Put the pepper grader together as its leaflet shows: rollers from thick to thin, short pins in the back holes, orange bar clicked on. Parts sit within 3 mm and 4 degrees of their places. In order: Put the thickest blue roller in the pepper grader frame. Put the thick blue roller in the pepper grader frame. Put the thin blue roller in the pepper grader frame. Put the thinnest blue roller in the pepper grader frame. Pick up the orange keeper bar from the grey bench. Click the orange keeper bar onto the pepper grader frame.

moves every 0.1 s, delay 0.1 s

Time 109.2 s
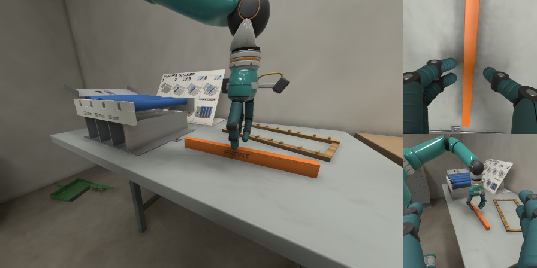C517 R577463246435507576576496565126t500425646i512574647m488574647e604528178 L522527323500600500451500413036t500527645i512474646m488474646e454437335 E534517

L500509500500500500500e503503501
Le501500500
hold
hold
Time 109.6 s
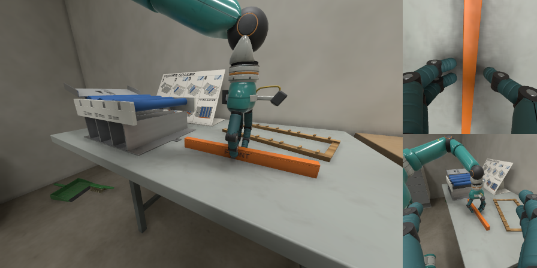C517 R577463246435507576576497565126t500425646i512574647m488574647e604528178 L522532323500600500451500413036t500527645i512474646m488474646e456439336 E534517

Lt500496500i500504500m500504500
Li500505500
Lt500496500m500505500
Lt500496500i500505500m500505500
Lt500496500i500505500m500504500
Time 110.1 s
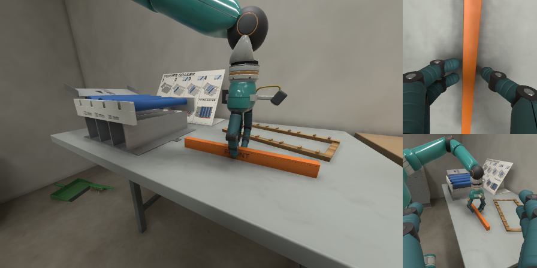C517 R577463246435507576576496565126t500425646i512574647m488574647e604528178 L522532323500600500451500413028t500523645i512478646m488478646e456439336 E534517

Lt500496500m500504500
Lt500496500i500505500m500504500
Lt500496500i500505500m500504500
Lt500496500i500505500m500505500
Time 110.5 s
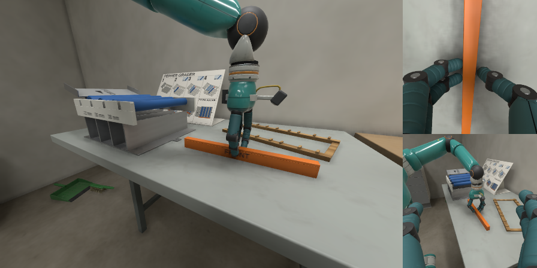C517 R577463246435507576576496565126t500425646i512574647m488574647e604528178 L522532323500600500451500413018t500518645i512483647m488483646e456439336 E534517

Lt500496500i500505500m500505500
Lt500499500i500501500m500501500
Lt500486494i500511496m500510496
Lt500473485i500522489m500521490
Lt500464476i500530483m500529484
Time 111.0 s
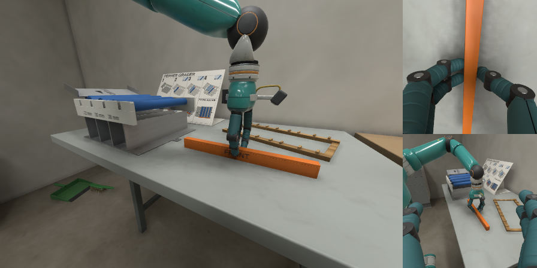C517 R577463246435507576576496565126t500425646i512574647m488574647e604528178 L522531323500600500451500413014t500516646i512486647m488486647e456439336 E534517

L500499500i500529484
L500493500t500466478i500529484
L500484500i500530484
L500472500t500467479
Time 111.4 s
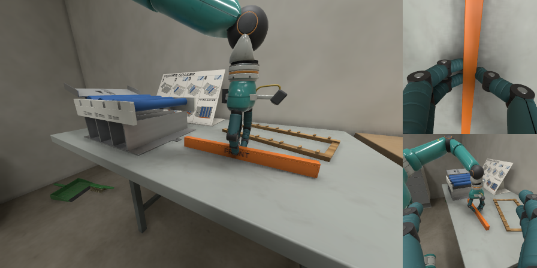C517 R577463246435507576576497565126t500425646i512574647m488574647e604528178 L521531323500600500451500413010t500514644i512486646m488486646e455439336 E534517

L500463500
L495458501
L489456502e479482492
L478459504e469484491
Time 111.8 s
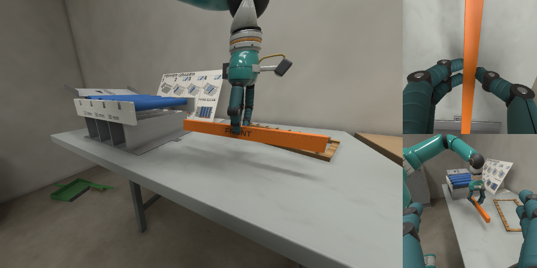C517 R577463246435507576576496565126t500425646i512574647m488574647e604528178 L521516323500600500451500413010t500514644i512487646m488486646e450433334 E534517

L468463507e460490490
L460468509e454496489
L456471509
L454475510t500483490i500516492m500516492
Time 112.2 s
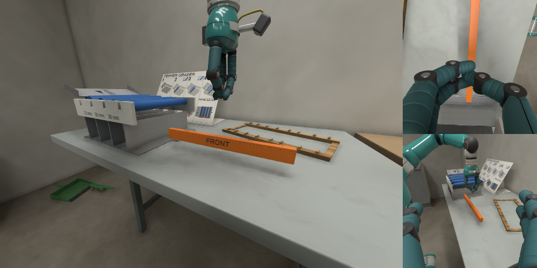C517 R577463246435507576576497565126t500425646i512574647m488574647e604528178 L508500326500600500451500413000t500498636i512500641m488499640e434429329 E534518

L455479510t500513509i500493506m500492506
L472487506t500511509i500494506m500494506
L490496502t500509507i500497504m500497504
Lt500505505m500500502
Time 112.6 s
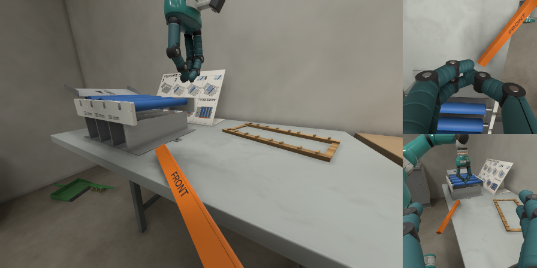C517 R577463246435507576576496565126t500425646i512574647m488574647e604528178 L492491330501600500451501413000t500500640i512498644m488497644e416432324 E534517

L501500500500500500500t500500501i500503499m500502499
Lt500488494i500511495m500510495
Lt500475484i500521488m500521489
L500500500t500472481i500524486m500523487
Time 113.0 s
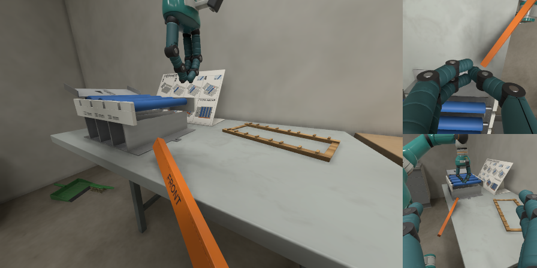C517 R577463246435507576576496565126t500425646i512574647m488574647e604528178 L491491330500600500451500413000t500505644i512497646m488496646e416432324 E534517

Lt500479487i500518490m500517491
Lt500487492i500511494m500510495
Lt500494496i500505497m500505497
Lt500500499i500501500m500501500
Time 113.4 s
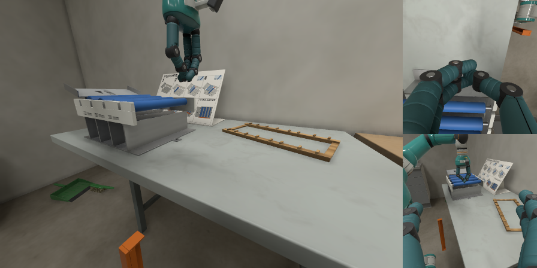C517 R577463246435507576576496565126t500425646i512574647m488574647e604528178 L491491330500600500451500413000t500500642i512501644m488500644e416432324 E534517

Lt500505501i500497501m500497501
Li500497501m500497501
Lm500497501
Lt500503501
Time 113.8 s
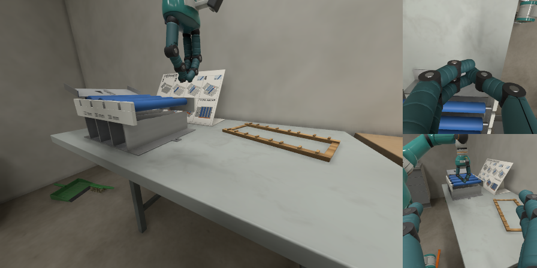C517 R577463246435507576576496565126t500425646i512574647m488574647e604528178 L491491330500600500451500413000t500503642i512498645m488498645e416432324 E534517

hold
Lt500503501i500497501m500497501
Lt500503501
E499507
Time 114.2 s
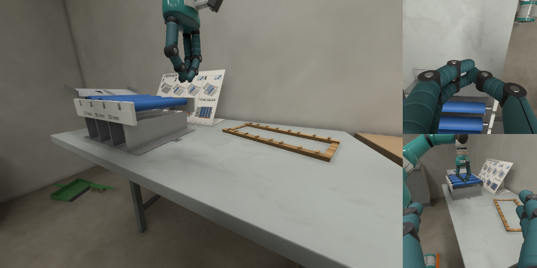C517 R577463246435507576576496565126t500425646i512574647m488574647e604528178 L491491330500600500451500413000t500504642i512498645m488497645e416432324 E534517

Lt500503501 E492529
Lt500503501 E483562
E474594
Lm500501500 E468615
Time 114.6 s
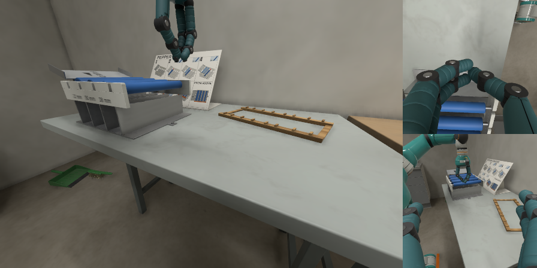C526 R576459250432507573573496568126t500425646i512574647m488574647e606525182 L487487330500600500454500411000t500506643i512496646m488495646e412429321 E532526

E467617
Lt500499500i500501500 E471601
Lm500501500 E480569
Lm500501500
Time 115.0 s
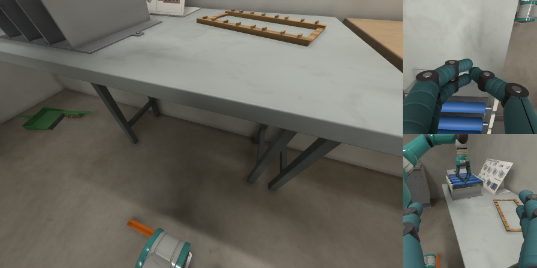C551 R573450263424507565565496576126t500425646i512574647m488574647e610515199 L475478332500600500465500406000t500507643i512496646m488495646e402419314 E525551

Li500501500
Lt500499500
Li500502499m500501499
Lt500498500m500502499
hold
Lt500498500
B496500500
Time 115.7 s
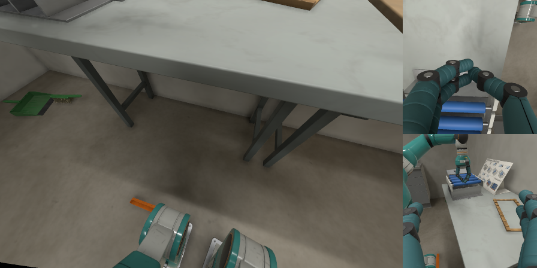C558 R572447267422507562562496579126t500425646i512574647m488574647e611513205 L471475333500600500468500405000t500506644i512496646m488496646e399417312 E523558

Lt500498500i500502499 B488499500
B476498500
B465496500
B455496500
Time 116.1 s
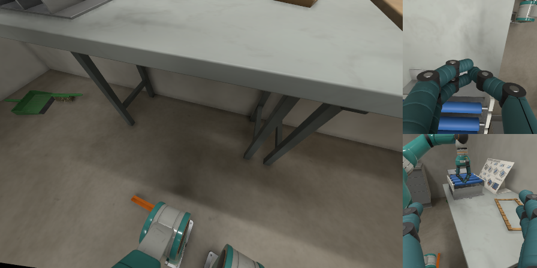C558 R572447268422507562562497579126t500425646i512574647m488574647e610513203 L471476333500600500468500405000t500506644i512496646m488496646e398417310 E523558

B446495500
B440494500
B436494500
B434494500
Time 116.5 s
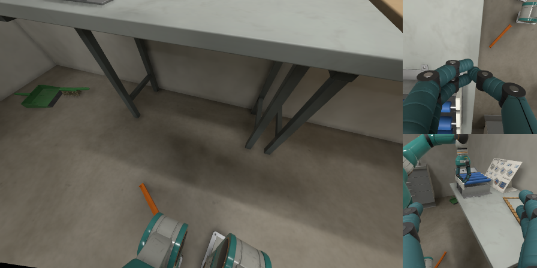C558 R572447268422507562562497579126t500425646i512574647m488574647e611513205 L471476333500600500468500405000t500505644i512496646m488496646e399417312 E523558

B434494500
B436494500
B439494500
B445495500
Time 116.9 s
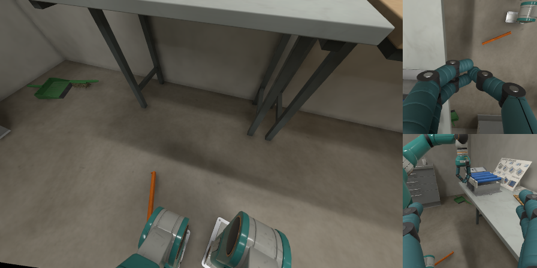C558 R572447267422507562562496579126t500425646i512574647m488574647e611513205 L471475333500600500468500405000t500505644i512496646m488496646e399417313 E523558

B453496500
B463497500
B473497500
B483498500
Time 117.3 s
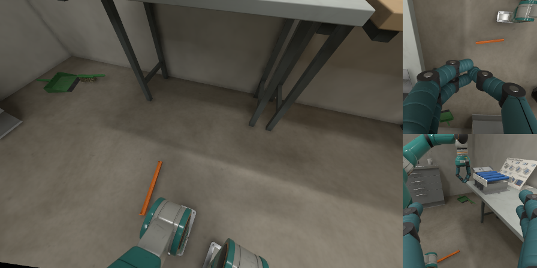C558 R572447267422507562562496578126t500425646i512574647m488574647e611513205 L471475333500600501468501405000t500505644i512496646m488496646e399417313 E523558

hold
hold
hold
hold
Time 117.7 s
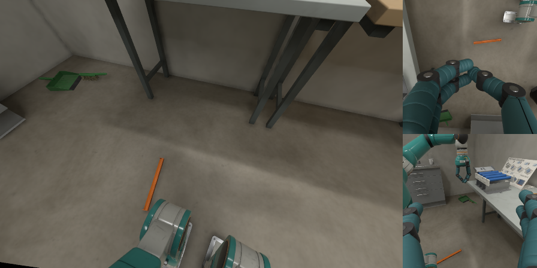C558 R572447267422507562562496578126t500425646i512574647m488574647e611513205 L471475333500600500468501405000t500505644i512496646m488496646e399417312 E523558

hold
hold
hold
hold
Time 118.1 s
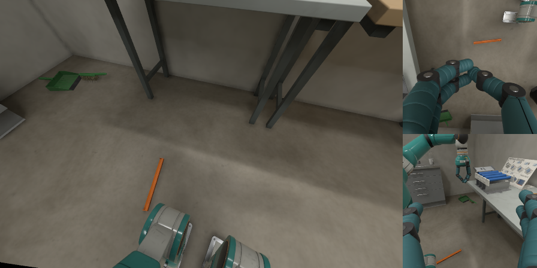C558 R572447267422507562562496579126t500425646i512574647m488574647e611513205 L471475333500600500468500405000t500505644i512496646m488496646e399417312 E523558

B500500502
B500500508
B501501515
B501502522
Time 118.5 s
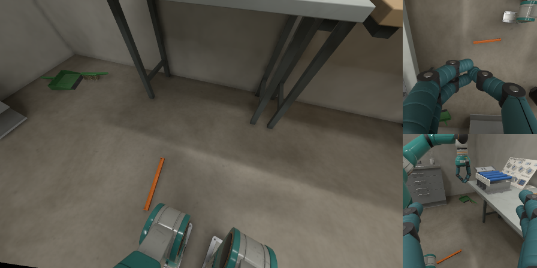C558 R572447267422507562562496579126t500425646i512574647m488574647e611513204 L471475333500600500468500405000t500505644i512496646m488496646e399417313 E523558

B501502529
B502502536
B502503542
B502503548
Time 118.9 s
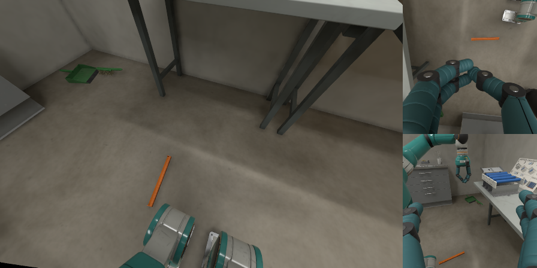C558 R572447267422507562562496579126t500425646i512574647m488574647e611513203 L471475333500600500468500405000t500505644i512496646m488496646e400417314 E523558

B502503554
B502504559
B502505564
B503505569
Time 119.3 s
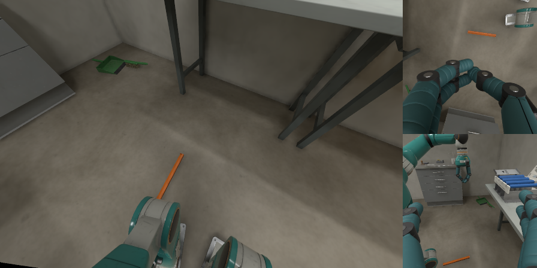C558 R572447267422507562562497579126t500425646i512574647m488574647e611513202 L471475333500600500468500405000t500505644i512496646m488496646e401417314 E523558

B503504573
B503505577
B503505580
B503505582
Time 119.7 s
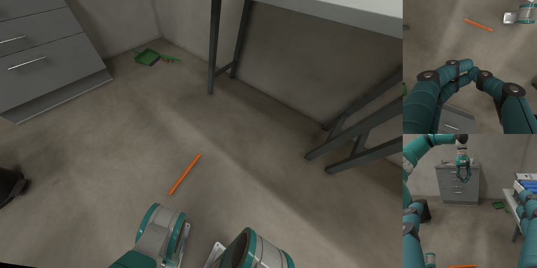C558 R572447267422507562562497579126t500425646i512574647m488574647e611513205 L471475333500600500468500405000t500505644i512496646m488496646e398417312 E523558

B503505583
B503506585
B503506585
B503506586
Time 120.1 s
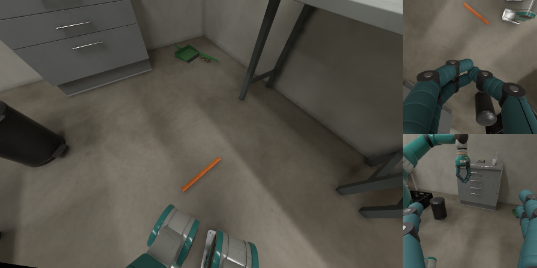C558 R572447267422507562562497579126t500425646i512574647m488574647e611513201 L471475333500600500468500405000t500505644i512496646m488496646e402417315 E523558

B503506585
B503505584
B503505582
B503505579
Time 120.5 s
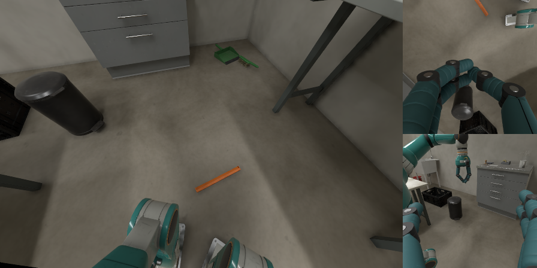C558 R572447268422507562562497579126t500425646i512574647m488574647e611513201 L471476333500600500468500405000t500505644i512496646m488496646e402417315 E523558

B503505576
B503505573
B503505570
B503504565
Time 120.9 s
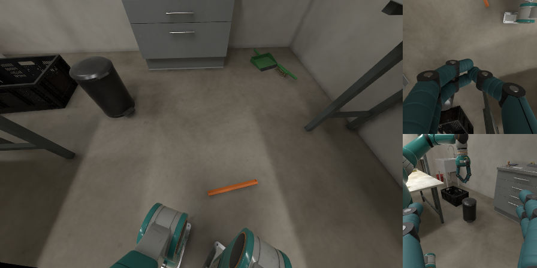C558 R572447267422507562562497579126t500425646i512574647m488574647e611513202 L471475333500600500468500405000t500505644i512496646m488496646e401417314 E523558

B502503559
B502503554
B502503549
B502503543
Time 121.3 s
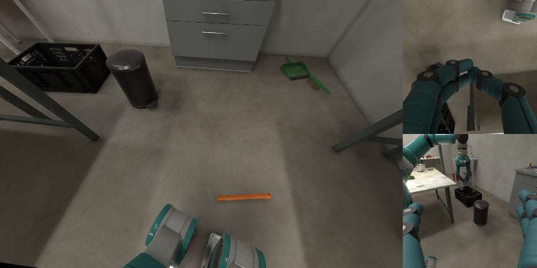C558 R572447267422507562562496579126t500425646i512574647m488574647e611513203 L471475333500600500468500405000t500505644i512496646m488496646e400417314 E523558

B502503536
B501502529
B501501522
B500501515
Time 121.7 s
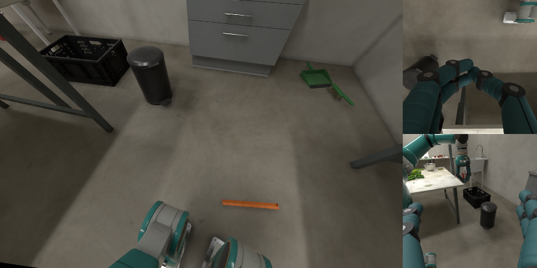C558 R572447268422507562562497579126t500425646i512574647m488574647e611513204 L471476333500600500468500405000t500505644i512496646m488496646e399417313 E523558

B500501508
hold
hold
hold
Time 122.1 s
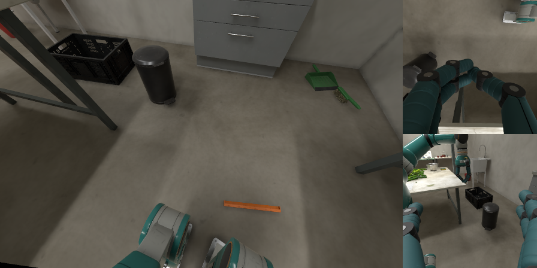C558 R572447267422507562562496579126t500425646i512574647m488574647e611513205 L471475333500600500468500405000t500505644i512496646m488496646e399417312 E523558

hold
R499501501501500499500
R497501504502499497500
R495502506503498495500e504497504
